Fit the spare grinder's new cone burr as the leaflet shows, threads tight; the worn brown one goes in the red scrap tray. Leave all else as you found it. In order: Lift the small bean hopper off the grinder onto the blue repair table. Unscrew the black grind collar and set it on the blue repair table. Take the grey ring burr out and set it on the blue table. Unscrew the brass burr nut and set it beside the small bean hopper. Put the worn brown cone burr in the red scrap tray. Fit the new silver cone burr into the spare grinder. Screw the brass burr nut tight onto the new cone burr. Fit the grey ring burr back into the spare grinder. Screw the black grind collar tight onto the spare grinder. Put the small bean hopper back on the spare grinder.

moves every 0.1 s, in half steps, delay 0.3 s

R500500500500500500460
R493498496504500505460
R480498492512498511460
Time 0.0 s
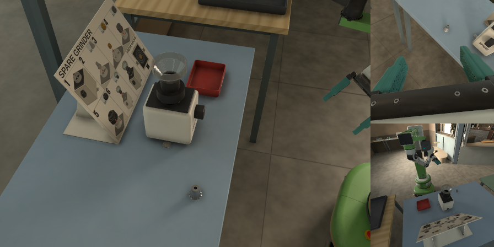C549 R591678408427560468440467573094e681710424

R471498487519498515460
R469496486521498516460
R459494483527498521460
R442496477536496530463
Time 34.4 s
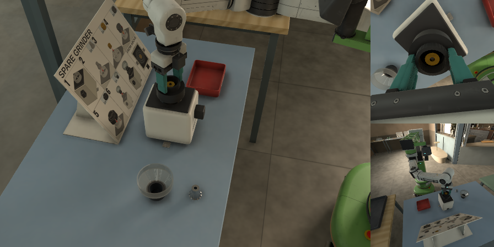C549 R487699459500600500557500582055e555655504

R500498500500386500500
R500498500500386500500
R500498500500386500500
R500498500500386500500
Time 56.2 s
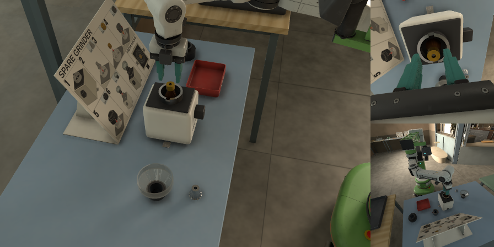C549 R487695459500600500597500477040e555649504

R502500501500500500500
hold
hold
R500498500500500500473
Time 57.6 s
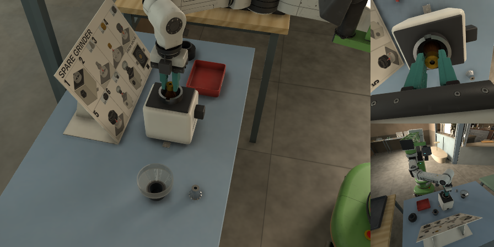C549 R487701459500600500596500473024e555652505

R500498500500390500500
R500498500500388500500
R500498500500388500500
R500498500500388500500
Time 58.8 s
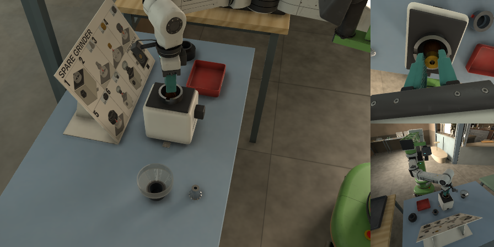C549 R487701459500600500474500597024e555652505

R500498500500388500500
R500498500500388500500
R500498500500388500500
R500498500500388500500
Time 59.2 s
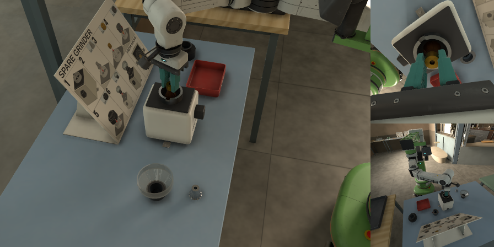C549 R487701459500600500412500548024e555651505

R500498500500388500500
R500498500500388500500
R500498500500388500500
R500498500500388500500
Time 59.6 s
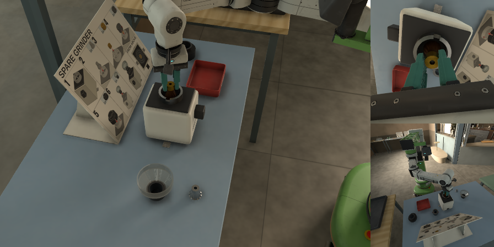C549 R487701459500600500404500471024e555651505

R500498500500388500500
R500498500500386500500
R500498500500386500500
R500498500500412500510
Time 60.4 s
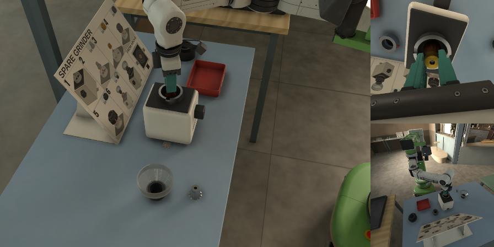C549 R487701459500600500521500402024e555651505

hold
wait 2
R500500500500544500500e500506500
R500500500500588500500
R500500500500608500500
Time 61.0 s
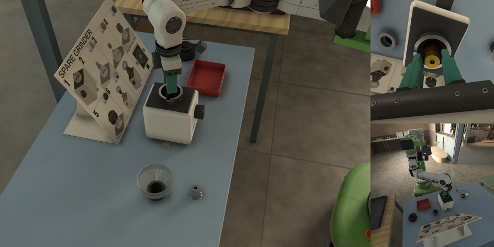C549 R487701459500600500523500403034e555651505

R502498501500608500500
R502498501500610500500
R500500500500610500500
R500500500500610500500
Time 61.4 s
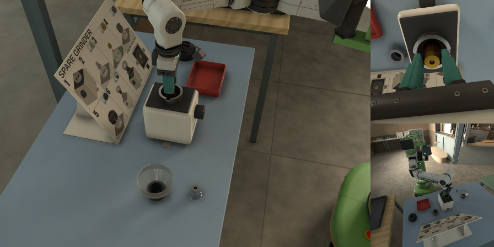C549 R487701459500600500484500401034e555652505

R500500500500610500500
R500498500500610500500
R500498500500610500500
R500498500500608500500e498508499
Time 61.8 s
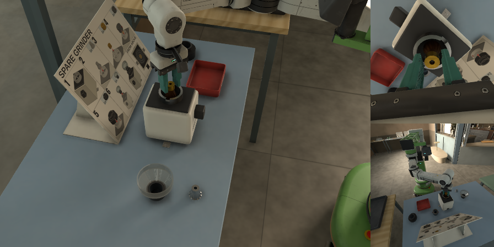C549 R487701459500600500414500450034e555651505

R500500500500608500500
R501500498500610500500
R502498501502610501500
R502498501502610501500
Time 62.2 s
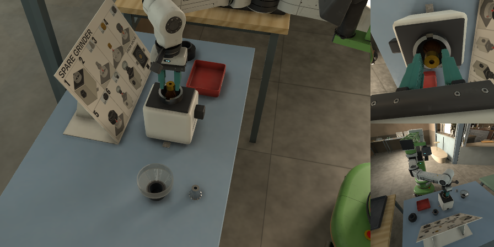C549 R487701459500600500403500525034e555652505

R500500500500610500500
R500500500500610500500
R500500500500610500500
R500498500500610500500
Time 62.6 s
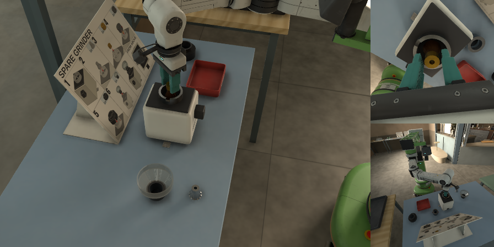C549 R487701459500600500449500586034e555652505

R500498500500608500500
R500498500500608500500
R501500498500610500500
R503500499500610500500
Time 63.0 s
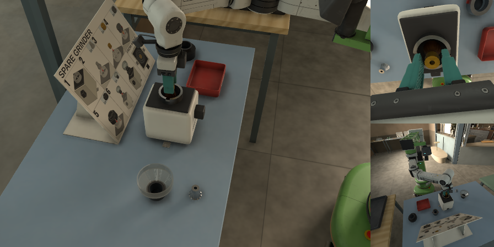C549 R487701459500600500526500597034e555652505

R502500501500610500500
R499498502500610500500
R500498500500610500500
R501498498500610500500
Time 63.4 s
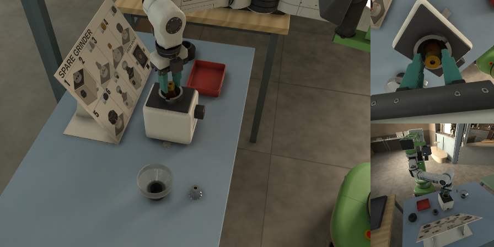C549 R487701458500600500586500551034e555652505

R500500500500602500500
R500500500500566500500
R500500500500526500500
hold
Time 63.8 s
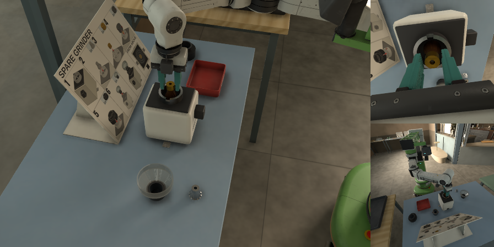C549 R487701459500600500597500474034e555651505

R500498500500500500479
hold
hold
hold
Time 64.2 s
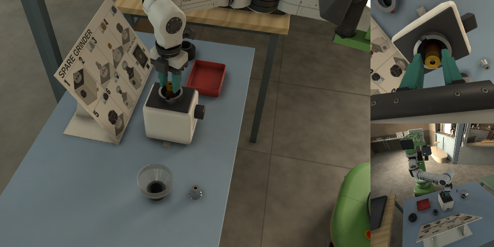C549 R487701459500600500585500447034e555651505

hold
hold
hold
hold
R500500500500456500500
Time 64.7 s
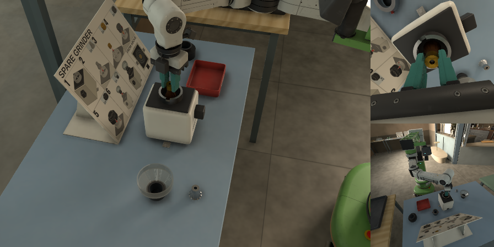C549 R487701459500600500585500447024e555651505

R500500500500412500500
R500500500500392500500
R500500500500390500500
R499500502500390500500
R499500502500390500500e500508500
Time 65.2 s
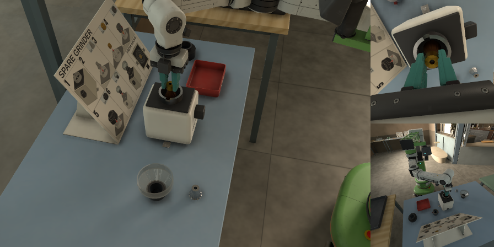C549 R487701458500600500597500475024e555651505

R499500502500390500500
R500500500500390500500
R500500500500390500500
R500500500500390500500
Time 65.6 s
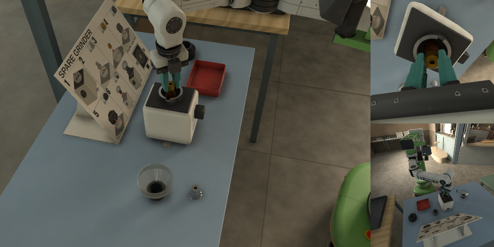C549 R487701459500600500586500551024e555652505

R499500502500392500500
R499500502500392500500
R500500500500390500500
R500500500500390500500
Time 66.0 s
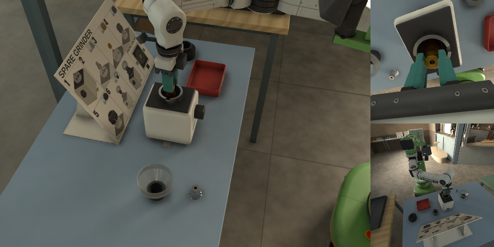C549 R488701459500600500525500597024e555652505

R500500500500390500500
R500500500500390500500
R500500500500390500500
R500500500500390500500
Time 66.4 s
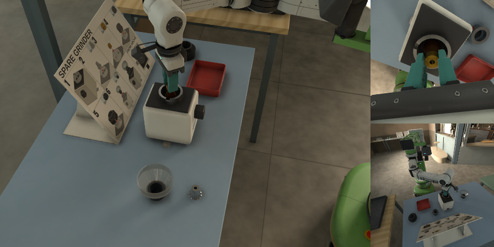C549 R487701459500600500450500586024e555652505

R500500500500390500500
R500500500500390500500
R500500500500390500500
R500500500500390500500
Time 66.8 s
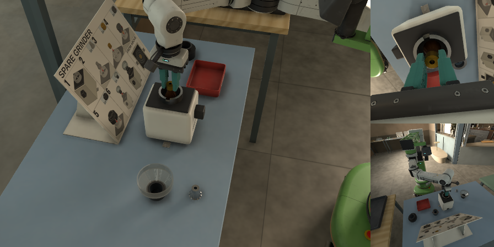C549 R487700459500600500403500525024e555651505

R500500500500390500500
R500500500500390500500
R500500500500390500500
R500500500500390500500
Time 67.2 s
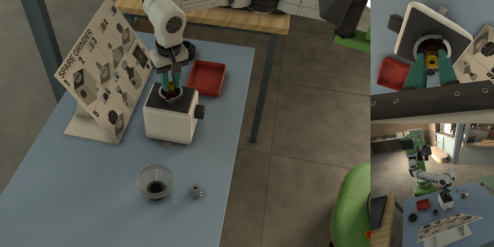C549 R487700459500600500414500449024e555651505

R500500500500390500500
R500500500500398500510
R500500500500434500500
R500500500500474500500
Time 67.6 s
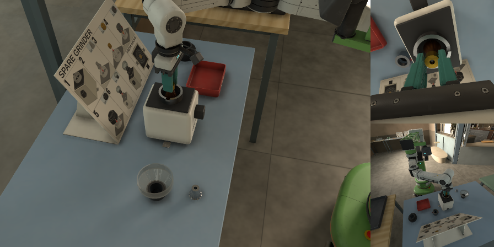C549 R487700459500600500475500403024e555651505

hold
hold
hold
hold
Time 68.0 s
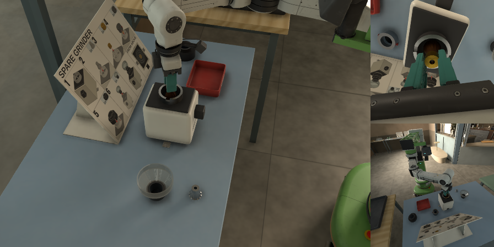C549 R487700459500600500524500403027e555651505

hold
R502498501500544500500
R502498501500588500500
R500498500500608500500e500506500
R501500498500608500500
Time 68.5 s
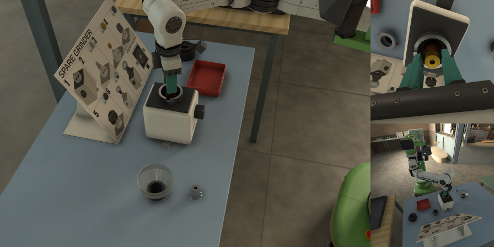C549 R487701459500600500521500402034e555651505

R501500498500608500500
R500498500500610500500
R500498500500610500500
R500500500500610500500
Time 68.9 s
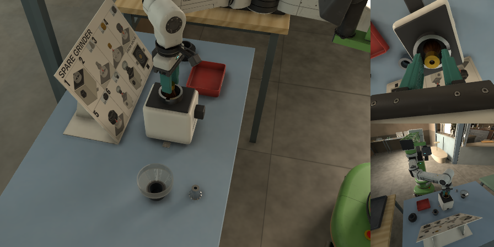C549 R487701459500600500448500415034e555652505

R502500501500610500500
R502500501500610500500
R500498500500610500500
R500498500500610500500
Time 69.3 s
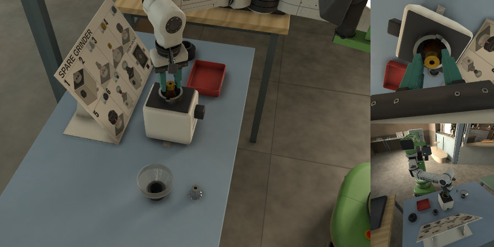C549 R487700459500600500403500476034e555652505

R500498500500608500500
R500500500500608500500
R500500500500610500500
R500500500500610500500
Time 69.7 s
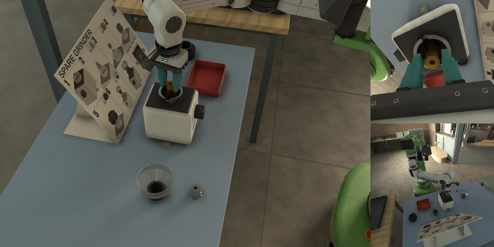C549 R487700459500600500415500552034e555651505

R500498500500610500500e498508499
R500498500500610500500
R502500501500610500500
R502500501502610501500
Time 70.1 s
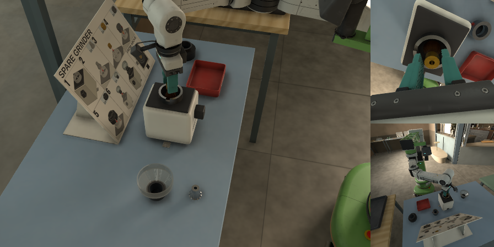C549 R487700459500600500476500597034e555651505

R500500500500610500500
R501498498500608500500
R500498500500608500500
R500498500500610500500
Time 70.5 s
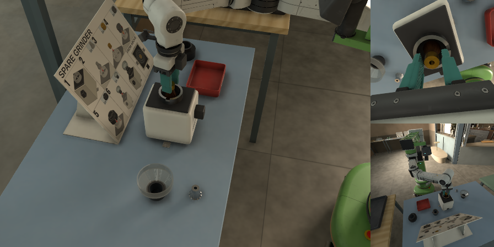C549 R487701459500600500552500585034e555652505

R500500500500610500500
R502500501500610500500
R500500500500610500500
R500498500500602500500
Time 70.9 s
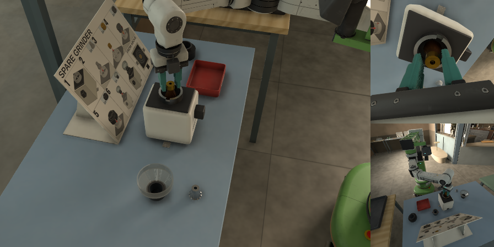C549 R487700459500600500597501523034e555652505

R501498498500566500500
hold
hold
R500500500500500500479
